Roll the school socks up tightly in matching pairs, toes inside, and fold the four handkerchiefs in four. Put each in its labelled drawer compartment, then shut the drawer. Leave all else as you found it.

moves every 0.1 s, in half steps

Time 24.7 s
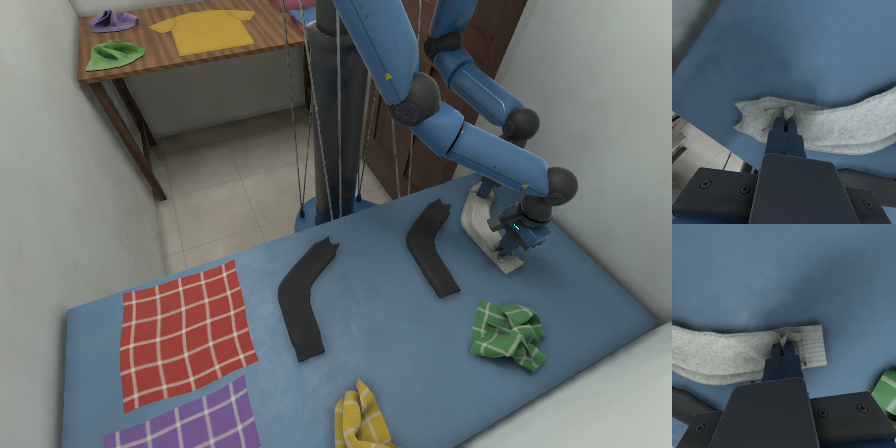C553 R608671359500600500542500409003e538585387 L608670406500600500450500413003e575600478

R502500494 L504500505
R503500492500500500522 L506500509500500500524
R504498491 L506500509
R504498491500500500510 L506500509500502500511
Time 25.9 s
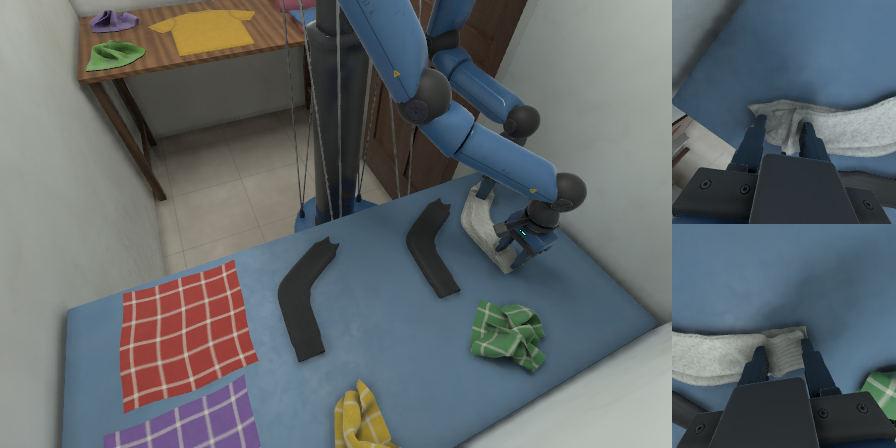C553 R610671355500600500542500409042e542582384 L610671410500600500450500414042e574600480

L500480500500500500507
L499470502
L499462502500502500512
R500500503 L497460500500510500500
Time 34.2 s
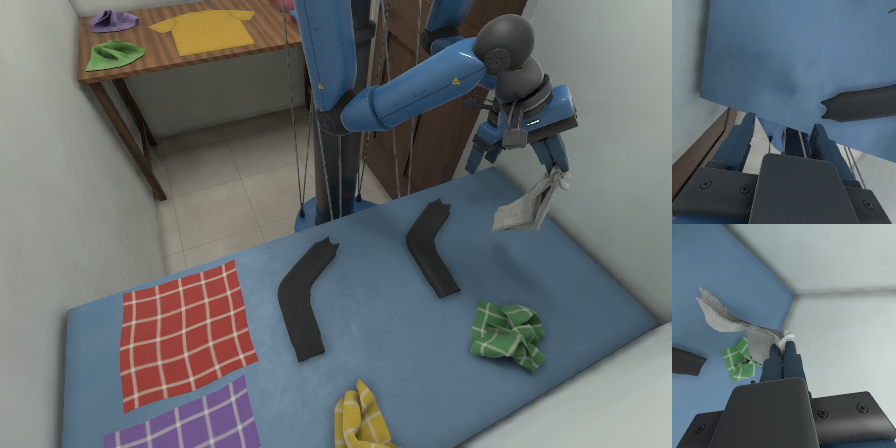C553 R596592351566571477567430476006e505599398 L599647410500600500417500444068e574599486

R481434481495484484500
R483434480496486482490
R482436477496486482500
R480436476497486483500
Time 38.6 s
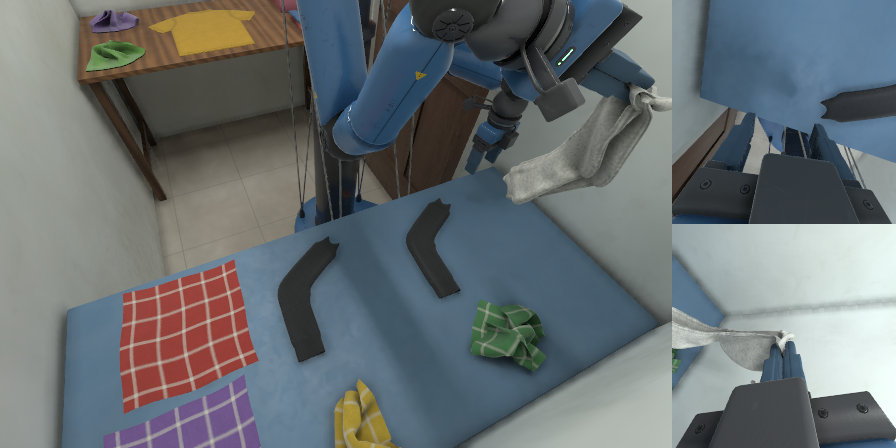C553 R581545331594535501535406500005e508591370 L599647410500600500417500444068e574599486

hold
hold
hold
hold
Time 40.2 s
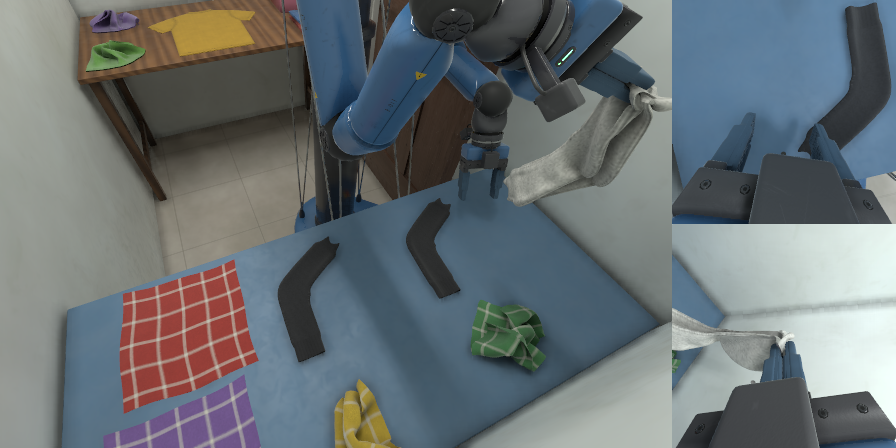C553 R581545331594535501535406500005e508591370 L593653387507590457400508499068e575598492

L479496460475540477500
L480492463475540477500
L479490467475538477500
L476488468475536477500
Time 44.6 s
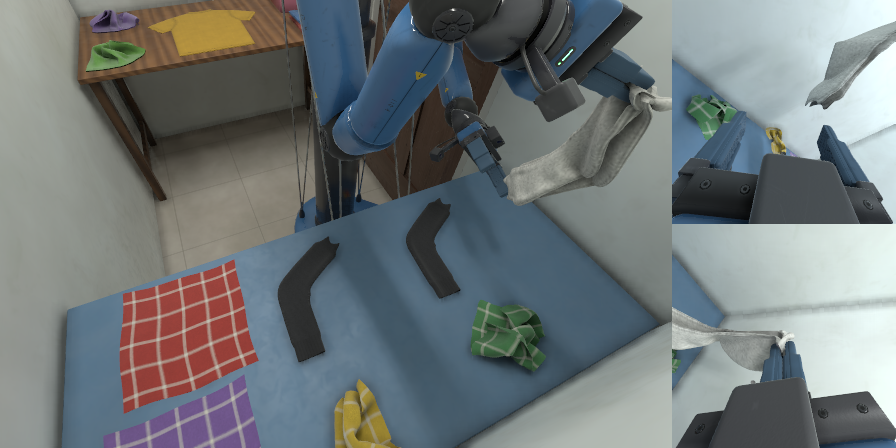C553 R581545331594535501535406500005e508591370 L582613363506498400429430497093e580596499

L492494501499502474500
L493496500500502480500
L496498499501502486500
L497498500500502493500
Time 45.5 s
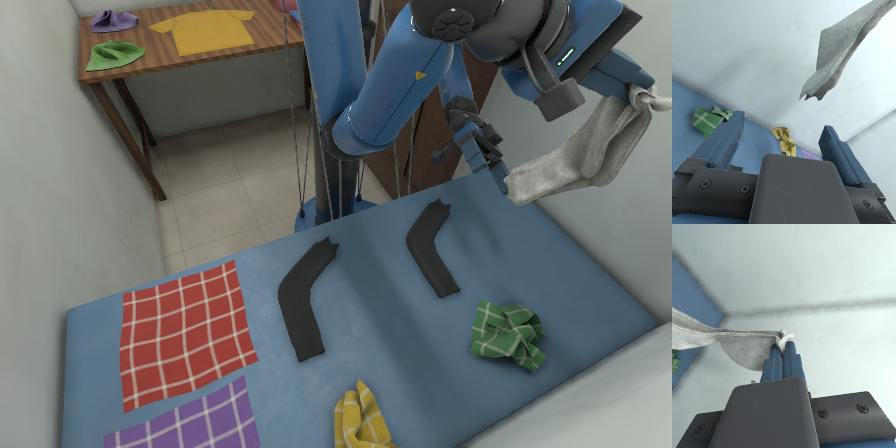C553 R581545331594535501535406500005e508591370 L581613363504497400419441498093e580596499

L497490488506504499500
L495482479510504500500
L494476474513506499500
L494470471514508498500
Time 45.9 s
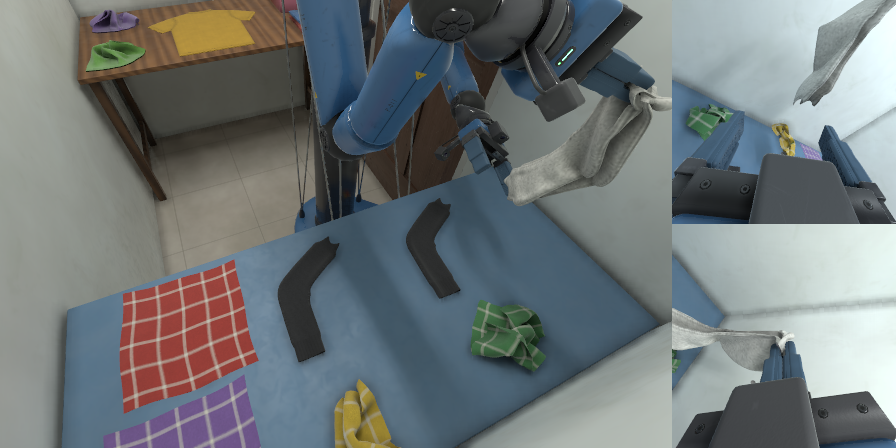C553 R581545331594535501535406500005e508591370 L580609358500503400419442498093e579596496

L494466474517510497500
L495464479517510497500
L496464485517510497500
L499466492517510497500
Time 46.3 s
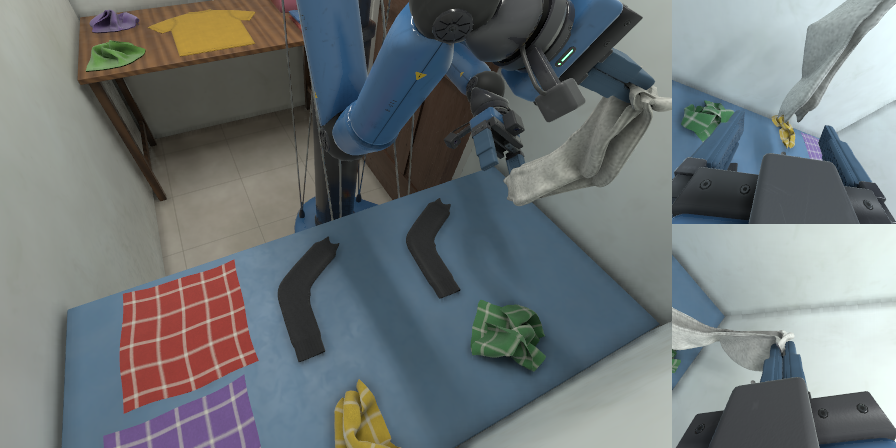C553 R581545331594535501535406500005e508591370 L579602354493516402417444497093e578598491

L500470497515508496500
L500478500511506495500
L500484500507504498500
L500490500504502498500
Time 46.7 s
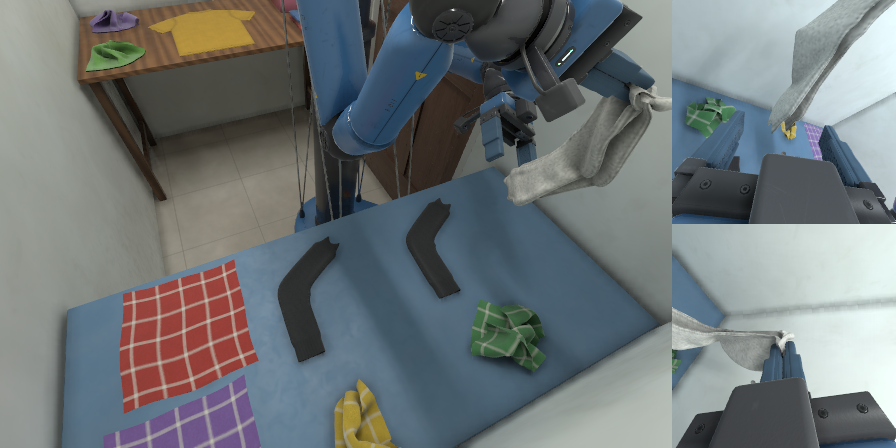C553 R581545331594535501535406500005e508591370 L579596353489525404416446496093e577599487

hold
hold
L499502494500500500495
L499506487500500500484
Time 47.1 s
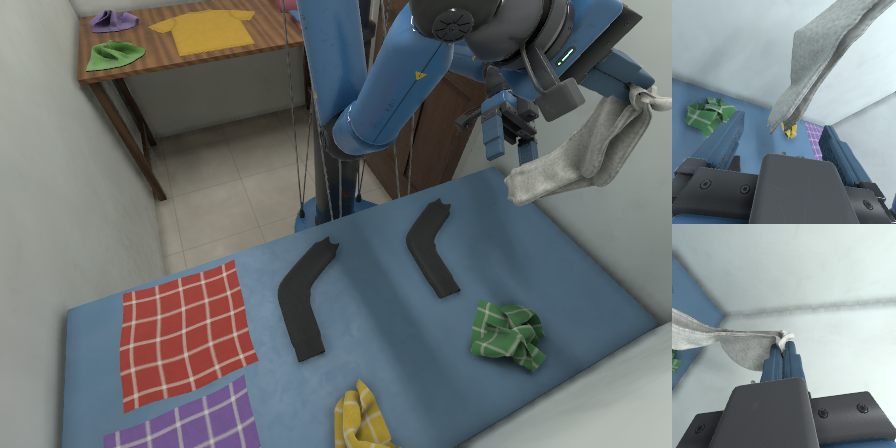C553 R581545331594535501535406500005e508591370 L579596353489526404415447496093e577599487

L499508477
L500508470500500500472
L498510469
L497510470500500500490
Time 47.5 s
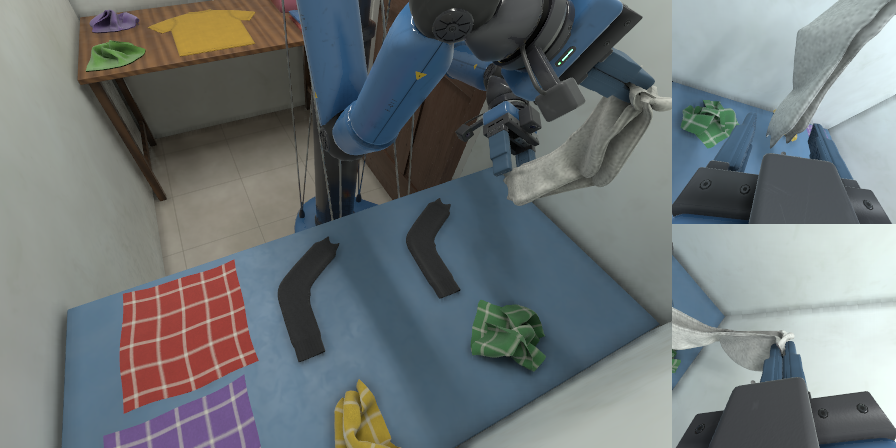C553 R581545331594535501535406500005e508591370 L579598347489526404415447496065e578600481

L498506476
L499504484
L500502493
hold
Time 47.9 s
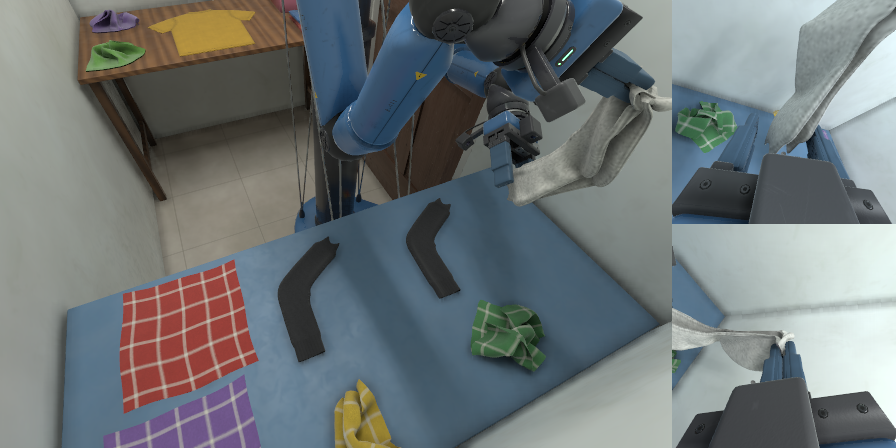C553 R581545331594535501535406500005e508591370 L578599343489526404415447496060e579600477

hold
hold
L499500502500500500480
hold
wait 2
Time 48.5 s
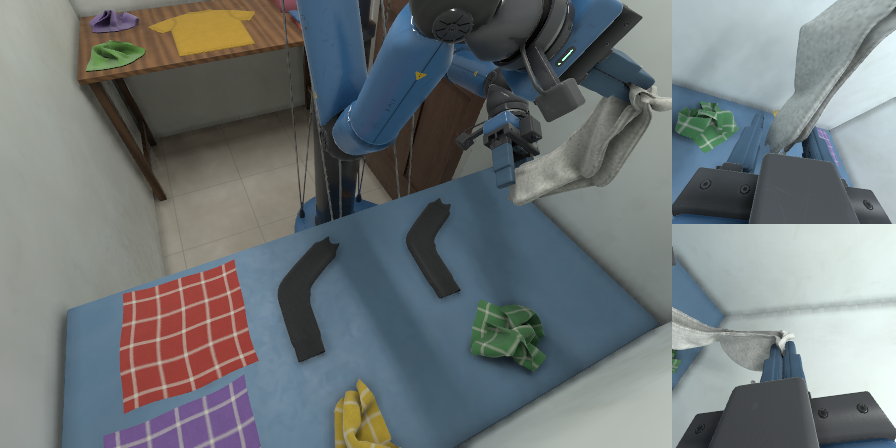C553 R581545331594535501535406500005e508591370 L578599343489526404415447496042e579600477

hold
hold
L500500500500500500480
hold
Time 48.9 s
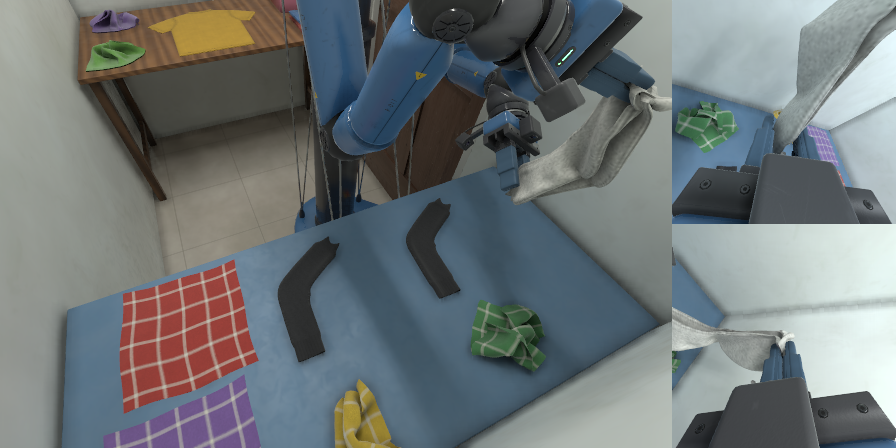C553 R581545331594535501535406500005e508591370 L578600343489526404415447496021e579600477

hold
L500498500
L500498500500500500480
hold
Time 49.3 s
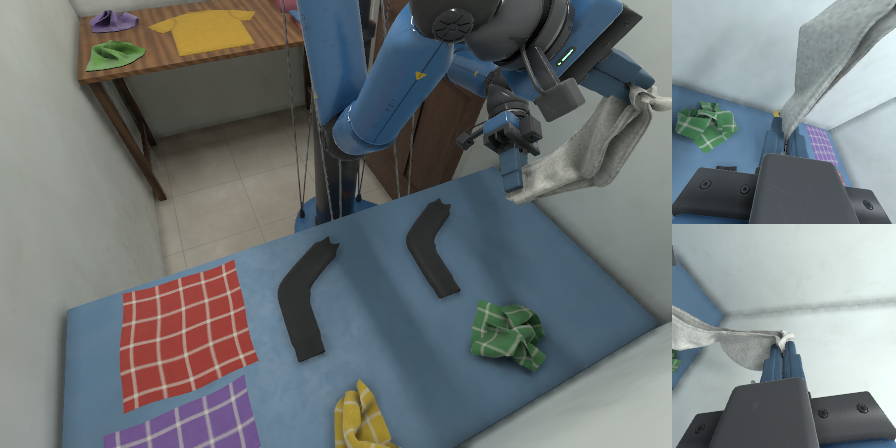C553 R581545331594535501535406500005e508591370 L578599343489526404415447496007e579600477

hold
hold
L500500500
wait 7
L500500500501500506500
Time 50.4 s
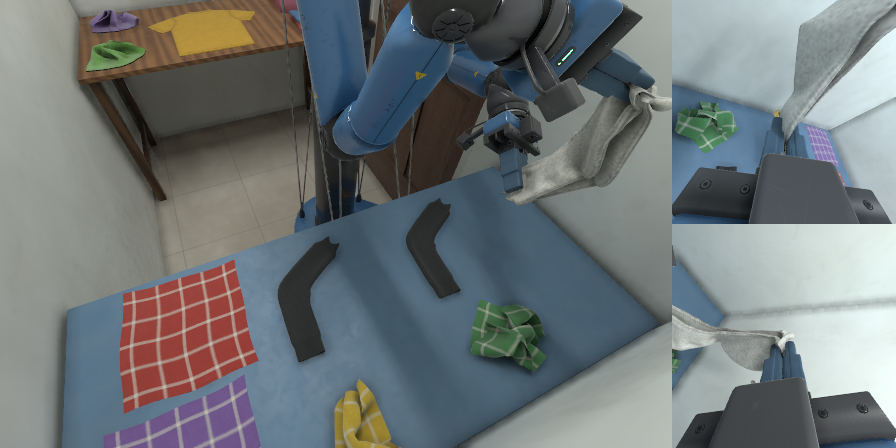C553 R581545331594535501535406500005e508591370 L578599343489526404415447496007e579600477

R499500504 L500500500501498526500
R499500509 L500498500500494547500
R498500513 L497498500500494557500
R498500516 L498500499501494560500
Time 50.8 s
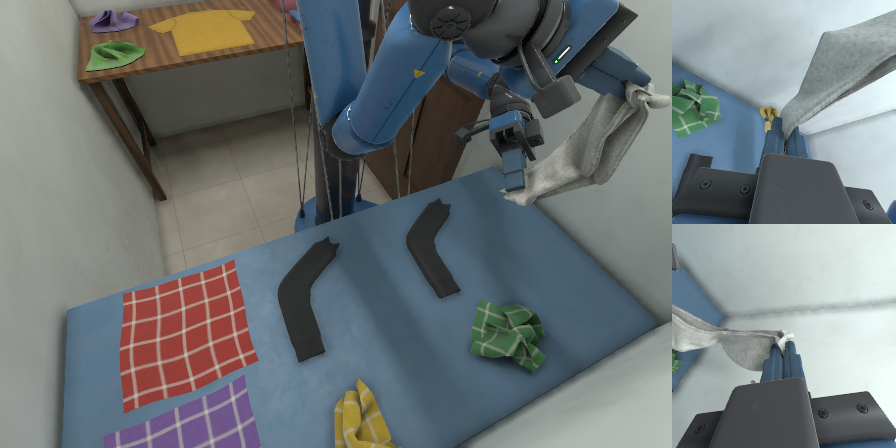C553 R581545332594535501534406500005e508592371 L578599343485523404431428493007e578600477

R500500517 L498500499500492562500
R501500518 L498498499498492560500
R502502521 L501500498498492560500
R504502522 L502500497500492562500
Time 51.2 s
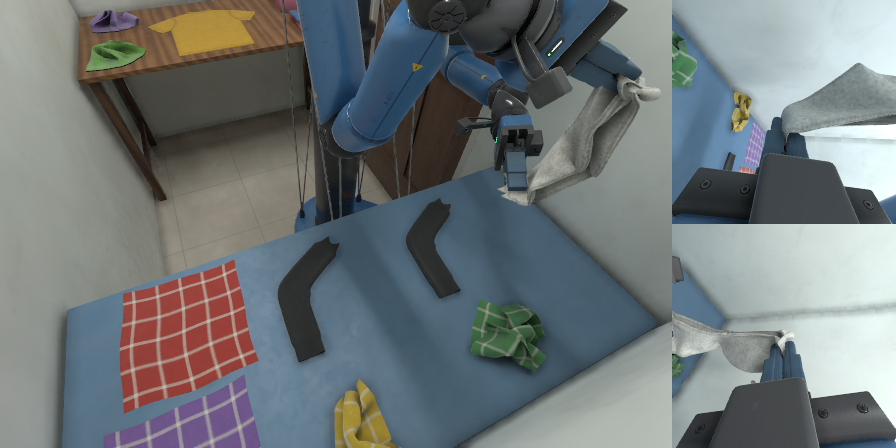C553 R581545336594535501535406500005e508593373 L578599342481514403478403490007e578600478

R505502521 L500500497500492562500
R504504518 L500500497500492562500
R503506517 L500502497499492563500
R503506517 L501502496497492562500
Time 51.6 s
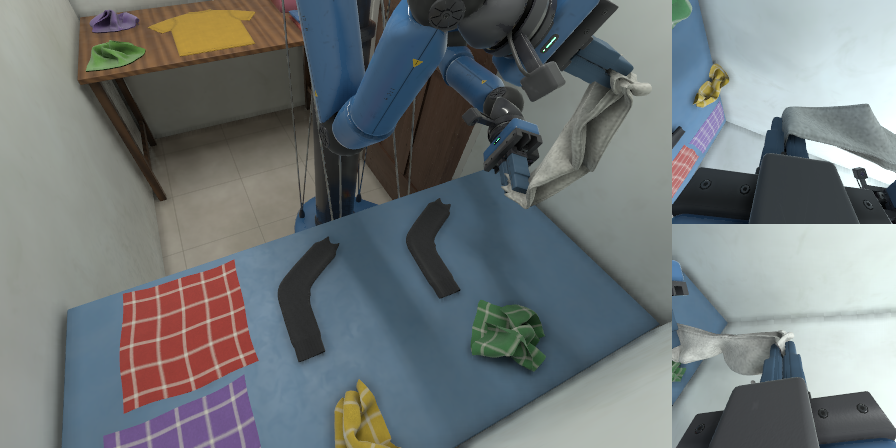C553 R582547340594535501535406500005e507594377 L578600341483506402526404490007e578600478

R503508517500502497500 L501502496500494562500
R502512514 L501502496500494562500
R500514510 L501502496500494562500
R500514507499502502500 L499502494501496563500
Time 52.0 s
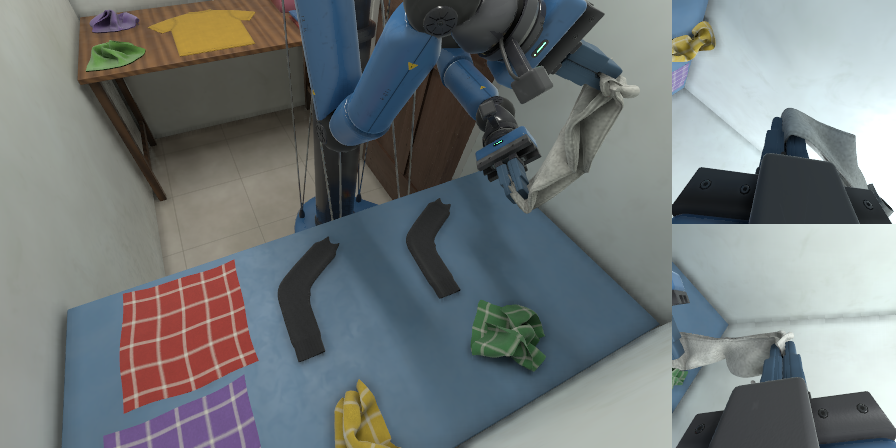C553 R582549343594534500534406500005e506596382 L578600340487498401568427492007e578600478

R498516506497502500500 L499502494502496561500
R498516503 L501502496502496561500
R496516502 L501502496502498561500
R493514500 L499504494502500561500
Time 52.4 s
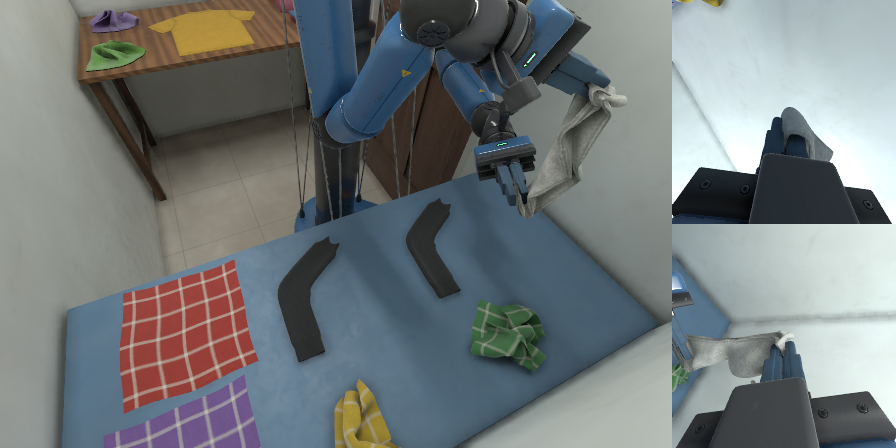C553 R582553344594534499534406501005e503598386 L578600339491495401594467493007e579600477

R492514497498502499500 L499504494502502561500
R492516497497502500500 L501504496502502561500
R492516497 L502504494502504561500
R491516499498502499500 L499504494502504561500
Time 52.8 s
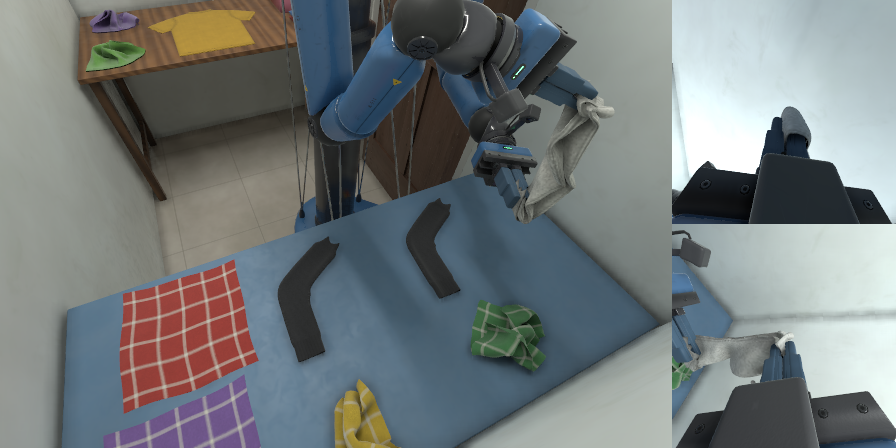C553 R580557344594535498535406502005e501599389 L578601338491493401599514490007e579600476

R490516497498502499500 L499504494502504561500
R490516497497502500500 L499502494502504561500
R490518497 L502504494504504560500
R491518496497500500500 L502504494504504560500
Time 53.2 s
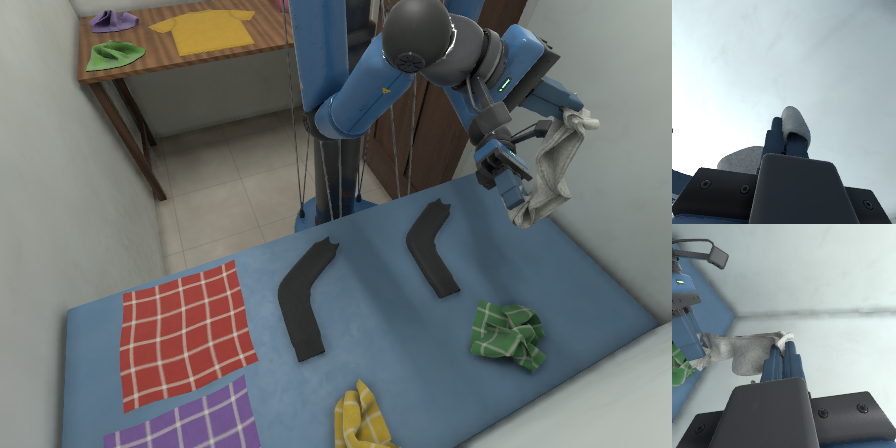C553 R578561343594535496535406503005e498600393 L578602336492492401581558489007e579601474

R489518495497500500500 L501504496502504561500
R490516497497502500500 L499504494502504556500
R494510498 L500502497502502534500
hold
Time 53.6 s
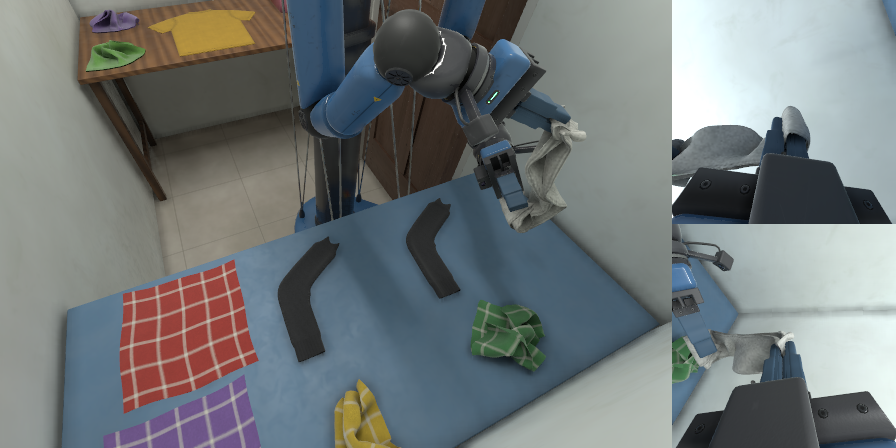C553 R576564342593535494535407504005e496600396 L579603335492491401553584488007e579601473

L500500500499500502500
L500500500
hold
hold
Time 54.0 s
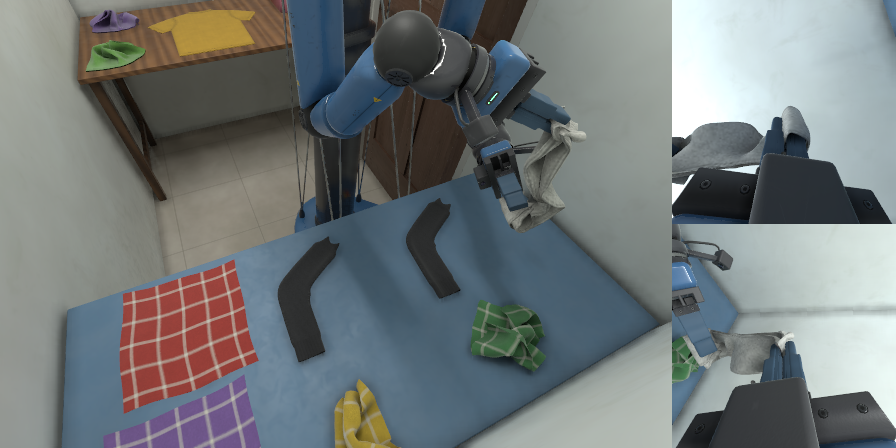C553 R576564342593535494535407504005e496600396 L578603335492491401553584488007e579601473

hold
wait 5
R493504500499500502500 L500502497503502527500
R488510499497500500500 L501502496503504554500
R487512498497500500500 L501502496502504561500
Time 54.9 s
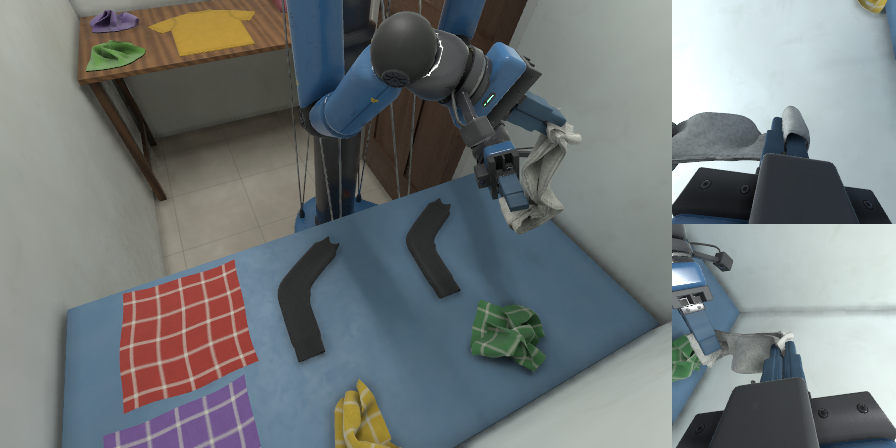C553 R575565342593536494536407505005e496600397 L579603335493491401534593489007e579601473

R487512498 L499504494502504561500
R488512499498500503500 L499504494502504561500
R488512499496500502500 L501504496502504561500
R487512498496500502500 L501504496502504561500
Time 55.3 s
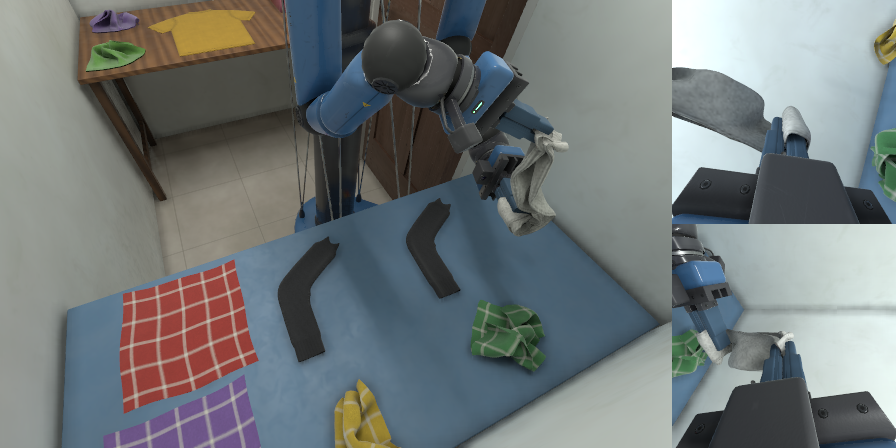C553 R572568341593537493538408506005e494600400 L579604334494490401488599491007e579601471

R488516496 L500502497501504560500
R491520496499498502500 L500502497500506562500
R491520496498498503500 L500504497501506563500
R491520496 L500504497502504561500
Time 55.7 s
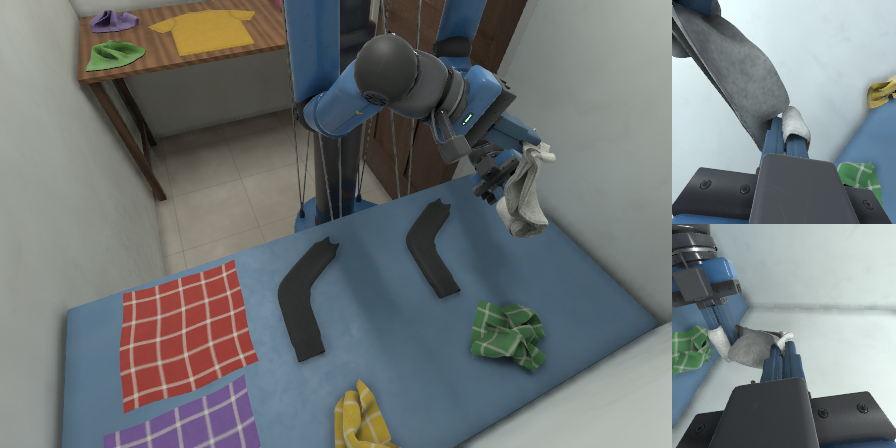C553 R570572341592539493539408508005e493601402 L579604333495488401448585493007e579601471

R491520496498498503500 L500502497502504561500
R491520496 L501502498501504560500
R491520496499498502500 L501502498501504560500
R494520495498498503500 L500500497500506562500
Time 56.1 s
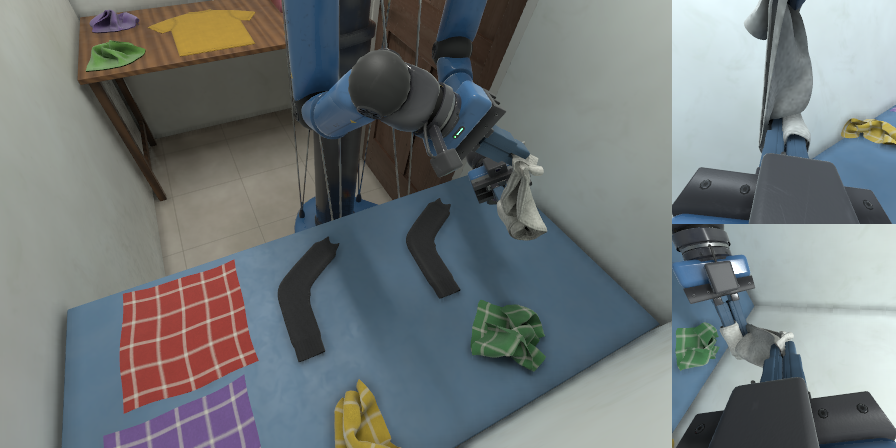C553 R568578339591541494541409509005e492601404 L579605332498489401412547497007e579601470

R494520495499498504500 L500500497500506562500
R495520496 L501500498501504560500
R497520498499498502500 L500500500501504560500
R498520496498498503500 L500500500498504560500
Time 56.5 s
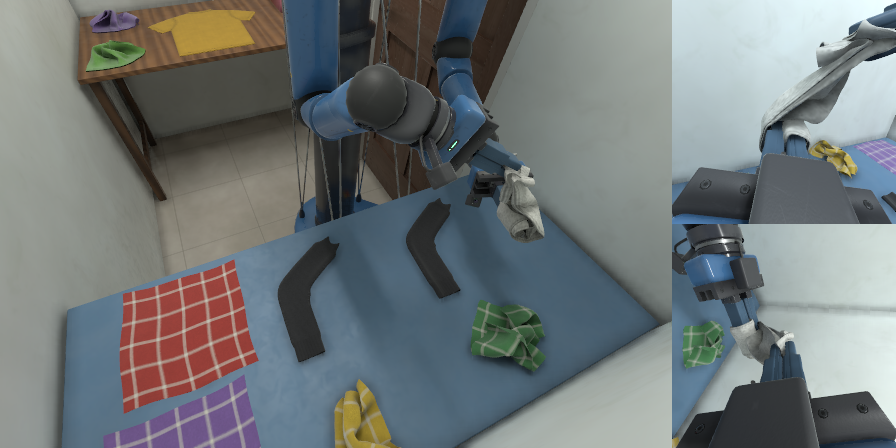C553 R567582338590543495543410511005e492601405 L579605332499489401400502500007e579601470

R498518496499498504500 L500500500499504556500
R498510499 L500500500500504534500
hold
R500500500
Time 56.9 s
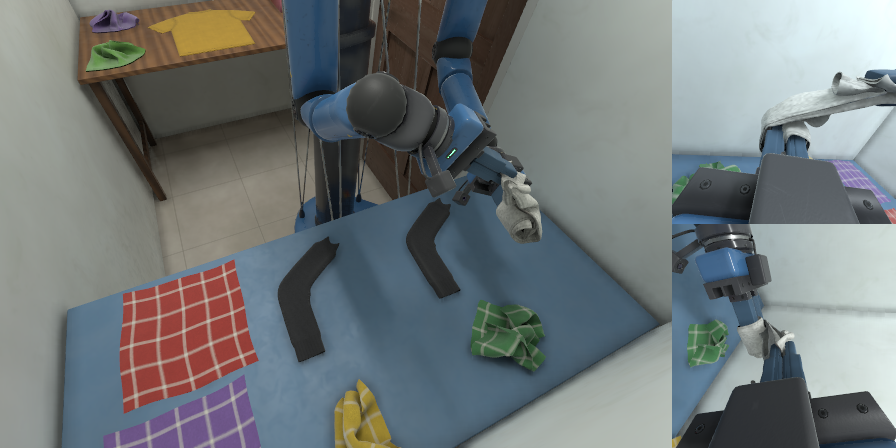C553 R567585338590544495545411511005e492601405 L579605332500488401403475503006e579601470

hold
hold
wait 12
R500508500500498500500 L500498500500502527500
R500516497500498503500 L500498500500504554500
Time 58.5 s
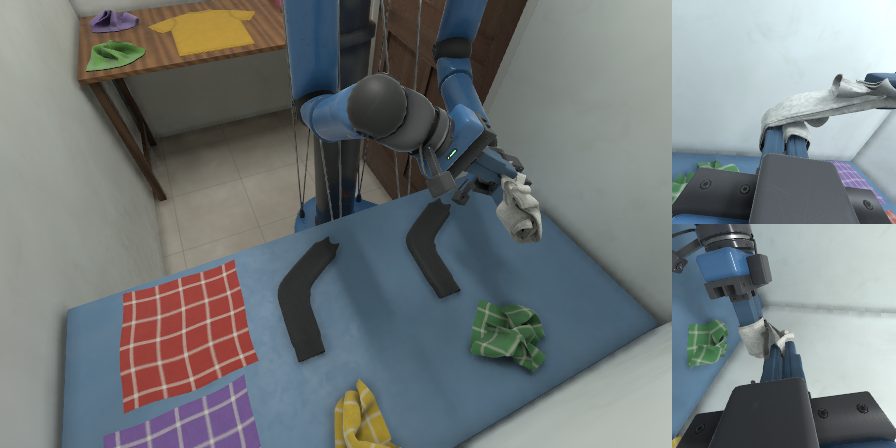C553 R567586338590544496545411511005e492601405 L579605332500488401406467503006e579601470

R500518497500498503500 L500500500500504562500
R500518497500498503500 L500500500498504560500
R502518497500498503500 L500500500497504562500
R502518497500498503500 L502500501499504563500
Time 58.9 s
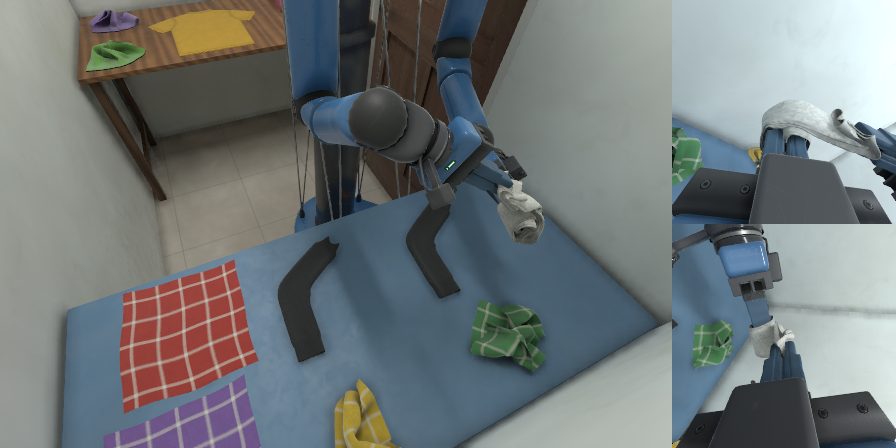C553 R567590337589546498546412511005e492601405 L579605332503489401431428506006e579601469

R505518496500498503500 L502500501500504562500
R507518498500498503500 L499500502498504560500
R508518499500498503500 L500498500498504560500
R510518497500498503500 L500498500498504560500
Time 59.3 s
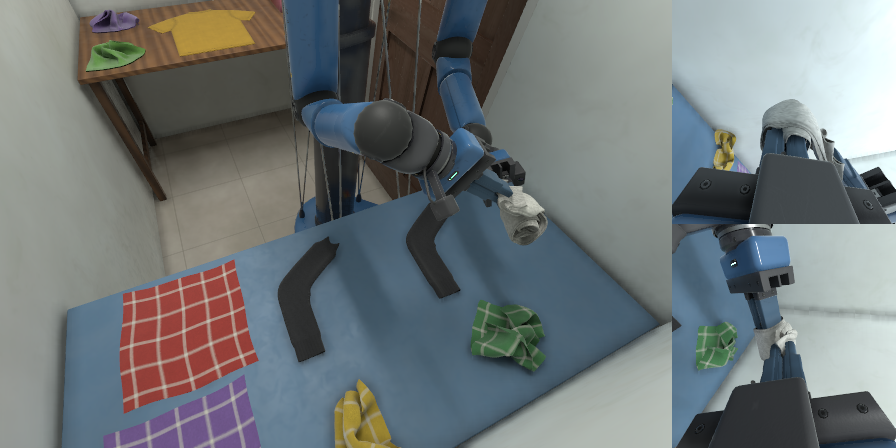C553 R569594336588548499548413511005e492601404 L579605332505490401472404508006e579601470

R505514496500498503500 L500498500497504562500
R501508498500498503500 L500500500498504558500
R500504500 L500500500498502533500
L502498501499500512500
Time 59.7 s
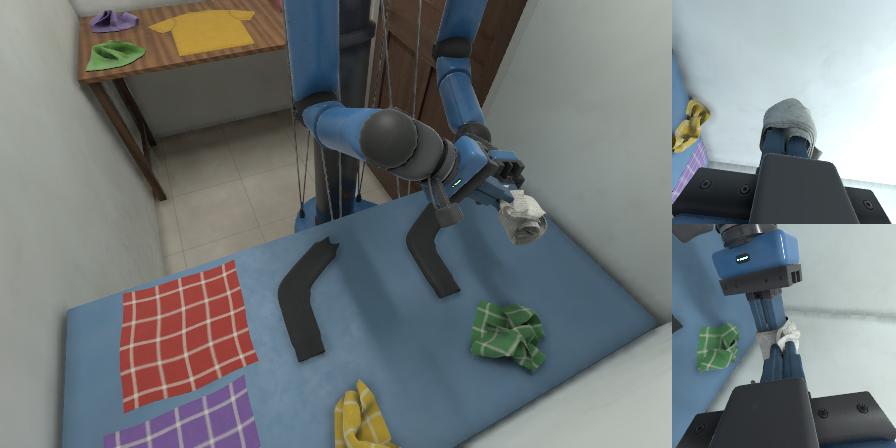C553 R570596336587549500549413511005e493601404 L579605332505491401510401509006e579601470

R497500500
hold
R497500500499500502510
R497500500499500502504 L503500500
R496500502502500501522
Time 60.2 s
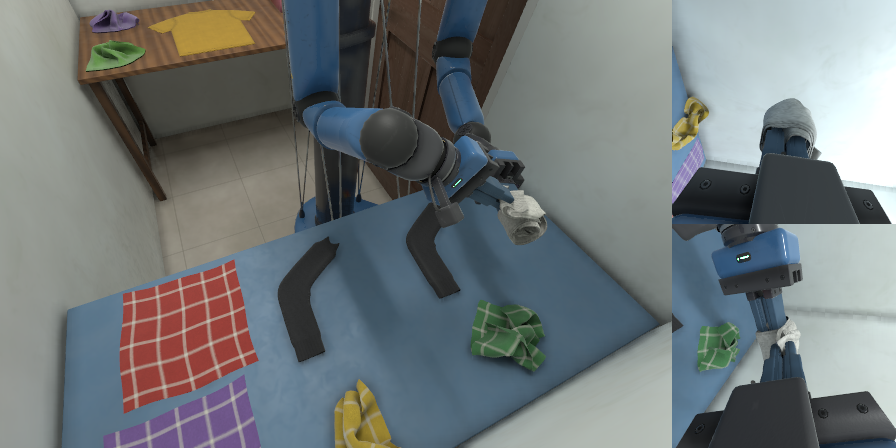C553 R570596336587549500549413511005e493601404 L579605332505491401512401509006e579601470

R494498501
R490496500500500500530
R478488499
R466482500499500502540
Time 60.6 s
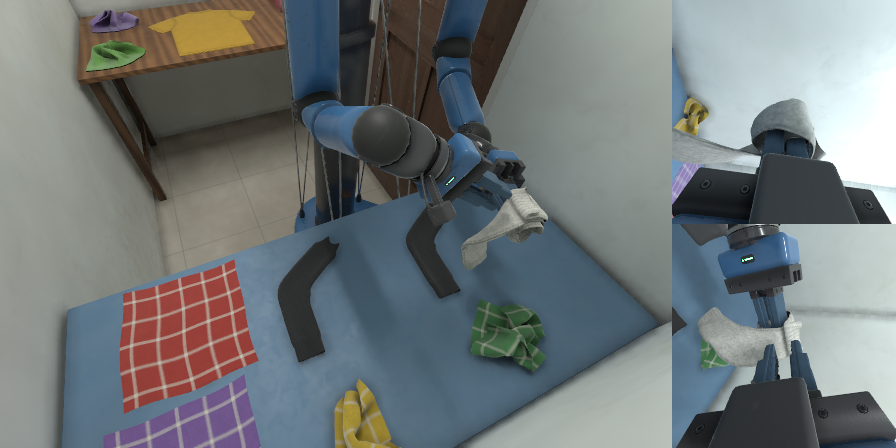C553 R566595336587549500549414511026e492601404 L579605332506491401512401510006e579601470

R470482500500500507500
R480486500501500513521
R490490497499502522500
R498496496497502528506
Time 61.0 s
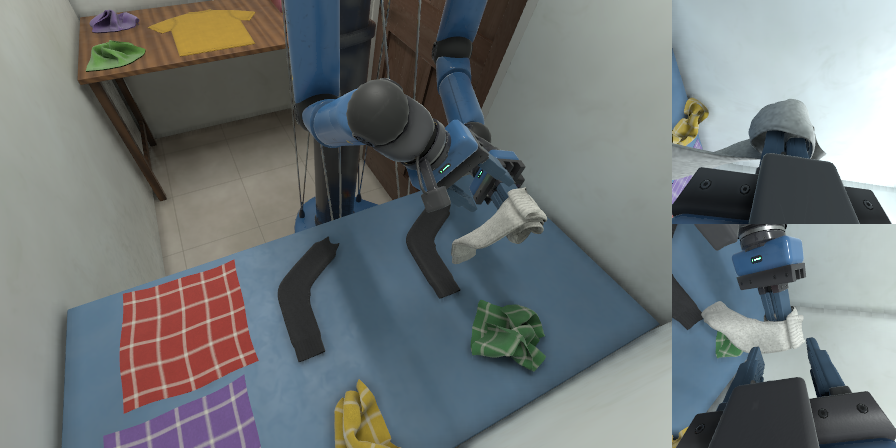C553 R562592335580560499560420511060e493601401 L579605332506491401511401510006e579601470

R504498495498502530500
R506498492498502530507
R507498490498502530500
R513498489498502530506
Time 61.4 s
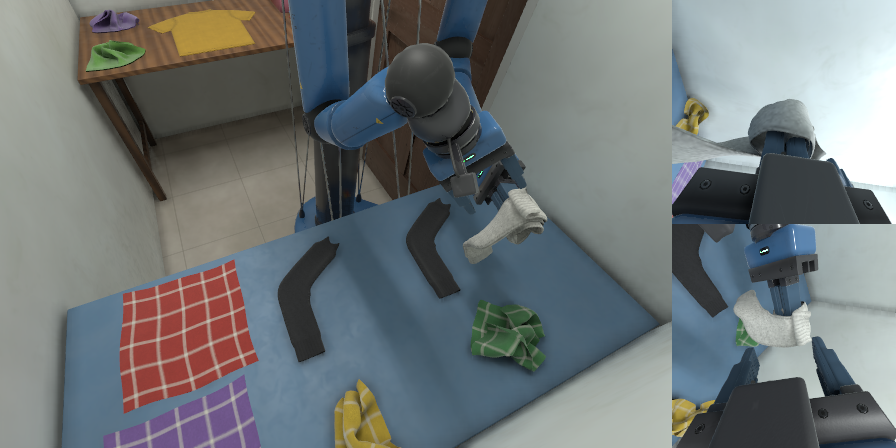C553 R564592334564577497577437511073e499599391 L579605332506491401511401510006e579601470

R518500489499504529500
R513500492500502517500
R505500496499500504500
hold
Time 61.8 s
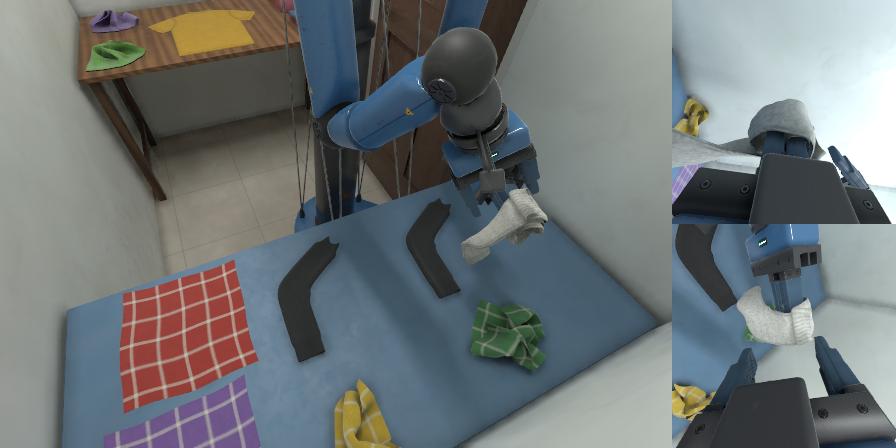C553 R566592332555583496583445510073e504597385 L579605332506491401511401510006e579601470

hold
hold
hold
R502500501
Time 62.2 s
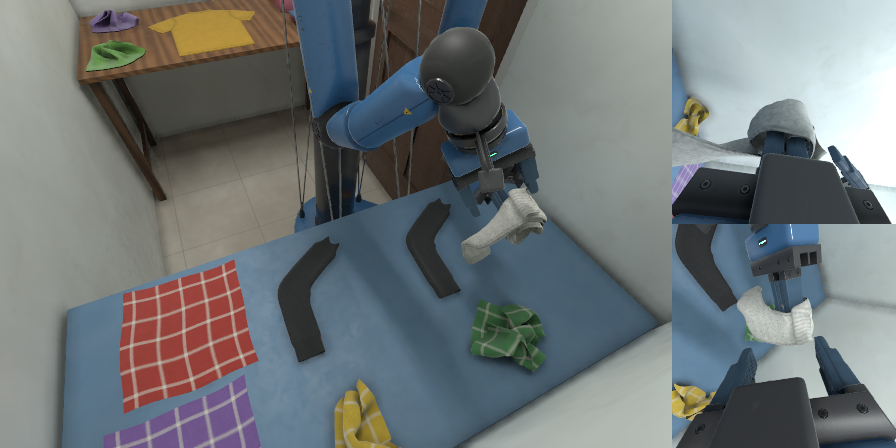C553 R566592332555583495583445510073e504597385 L579605332506491401511401510006e579601470

hold
hold
R498502499501500498507 L499500502500500507500
R498506499504500495500 L499502502500502517500
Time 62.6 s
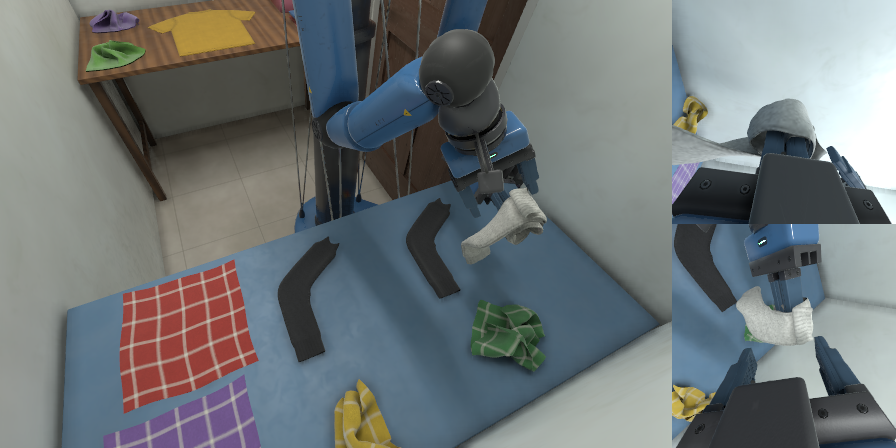C553 R566592332556583496583445510073e504598386 L579605332506491401514401510006e579601470

R498512499505502494500 L500508500501502533500
R497516498506502492504 L500510500501502546500
R498518496508500489500 L500512500502502556500
R498518496509500487500 L500514503502500561500
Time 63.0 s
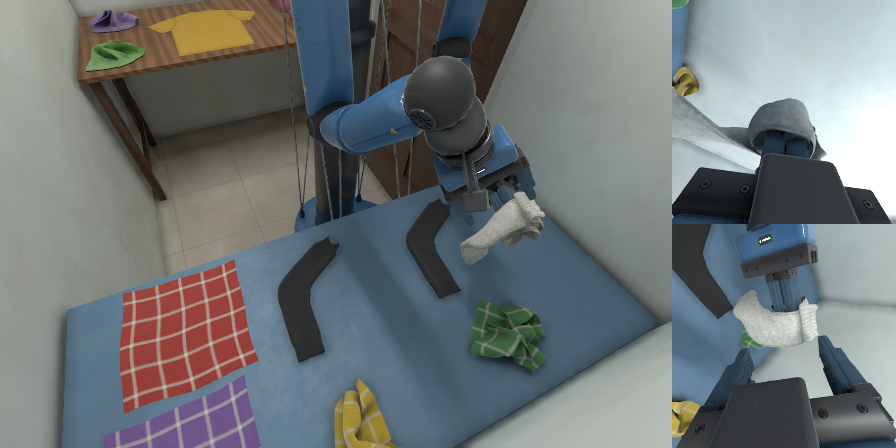C553 R565596331562578500578438506081e501598388 L579608332507495400550414508007e579601470

R495518496510502490500 L499514502501500563500
R495520496508502489500 L499516502501500563500
R498520496509502487500 L500516500501498563500
R498520496509502487500 L500514500501498563500
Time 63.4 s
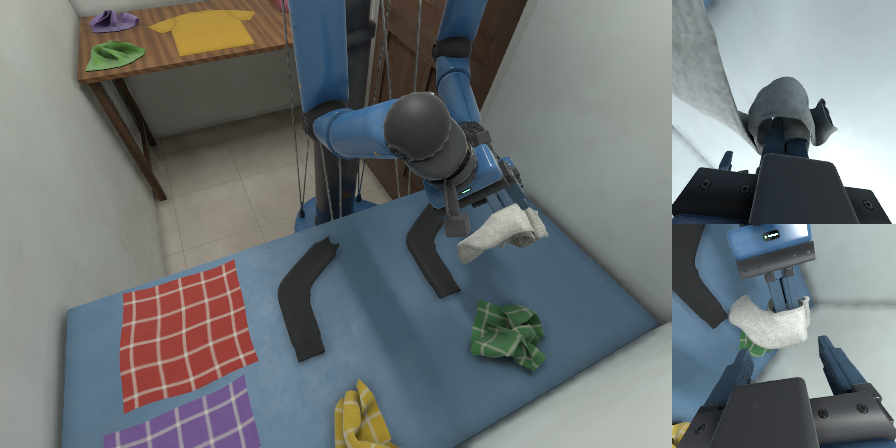C553 R565601330569572505572431500081e498599391 L579611332509501400585447507006e579601470

R496518495508500489500 L500514503501498563500
R496518495508500489503 L500516503501496563500
R498520496508502489500 L500516500502496561500
R498520496508502489500 L500514500502496561500
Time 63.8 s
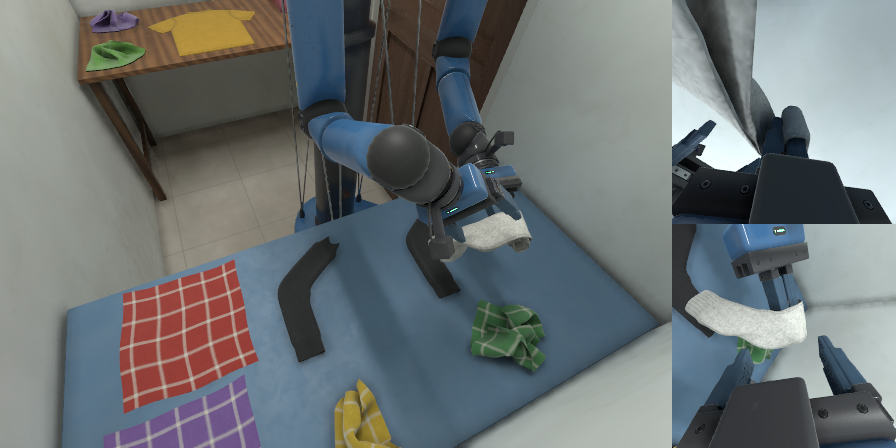C553 R564604329575566508566425495081e496600393 L579614333509506401599487509006e579601470

R497518498510500490500 L500514503504494562500
R496518495508500489500 L499516502504494562500
R496518495509502487500 L499516502503494564500
R496518495509502487500 L499516502504492562500
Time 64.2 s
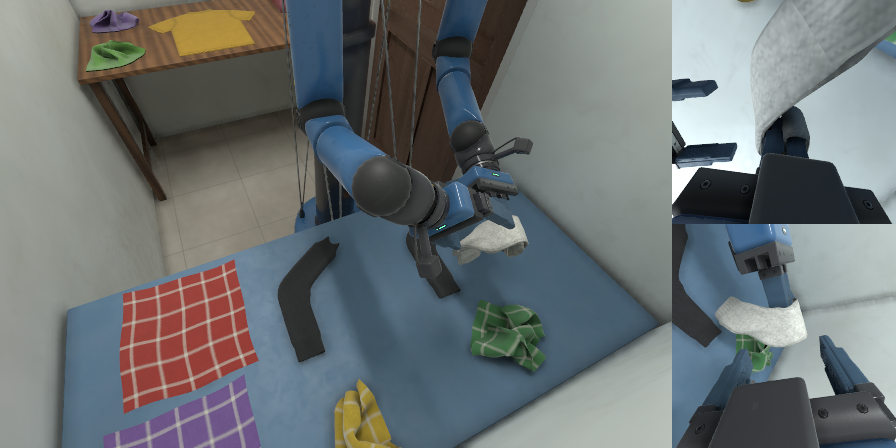C553 R563609328581557513558419489084e495600394 L579618333509515401591540514006e579601470

R496520495508502489500 L499516502505492561500
R498520496508502489500 L499514502505492561500
R497516498510500490500 L499512502505492558500
R497514498509500491500 L499512502504492552500
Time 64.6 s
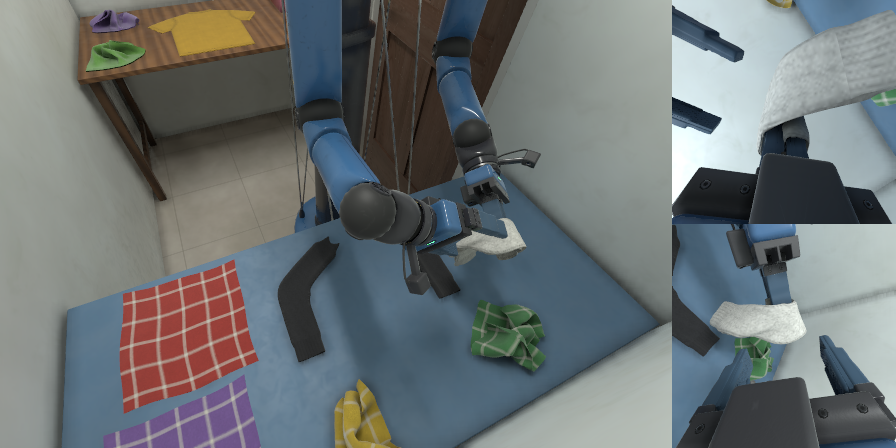C553 R563613327586549516551416482084e494600395 L579621333506523403563575522006e579601470

R498512496505500494500 L500508500503494537500
R498508499504500495500 L500504500502498521500
R498504499 L500502500500500510500
L500500500500500503500
